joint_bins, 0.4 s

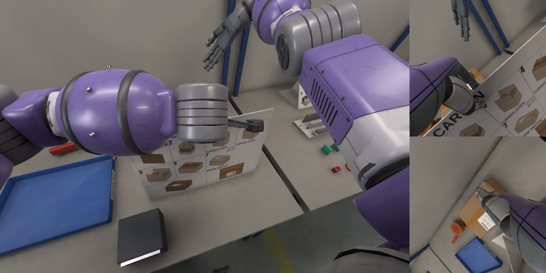R joints 99 17 -19 12 68 -93 74, 650 -175 402, 3 99 -13, 33 -14 -93, 30, tips 56 103 74, 27 143 97, 4 153 102, -17 145 98. L joints 93 9 -88 120 37 -98 92, 376 -116 284, 16 -4 -99, -96 24 -17, 0, tips 15 -41 124, 21 -57 124, 3 -51 125, -12 -52 120. Torso joints 527. Base. Head -17 49. Camera 93 -23 599, 62 -19 -76, -30 -95 0

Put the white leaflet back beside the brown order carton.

126 128 136 132 121 126 130 78 128 128 128 128 128 128 128 128 128 128 128 128 127 133 125 106 125 151 114 0 127 138 133 128 121 131 128 123 132 128 128 129 128 128 128 128 128 128
